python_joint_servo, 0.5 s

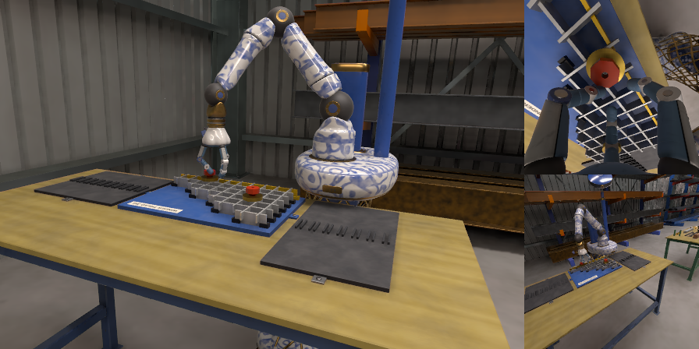R joints 91 32 34 119 -28 37 -155, 247 -347 931, 1 1 -100, -45 89 0, 41, tips 0 -18 141, 30 17 146, -29 17 146. Torso joints 590. Base. Camera 1283 230 1207, -90 -36 -23, -37 93 3
arm.servo_j([1.586, 0.558, 0.593, 2.077, -0.486, 0.651, -2.702])
arm.gripper.move(0.041)
arm.move_thumb(0.000, -0.018, 0.141)
arm.move_index(0.030, 0.017, 0.146)
arm.move_middle(-0.029, 0.017, 0.146)
torso.move(0.590)
base.move(0.000, 0.000, 0.000)

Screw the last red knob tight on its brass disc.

arm.servo_j([1.603, 0.606, 0.573, 1.992, -0.498, 0.684, -2.733])
arm.gripper.move(0.065)
arm.move_thumb(0.000, -0.056, 0.148)
arm.move_index(0.031, 0.018, 0.146)
base.move(0.000, 0.000, -0.001)
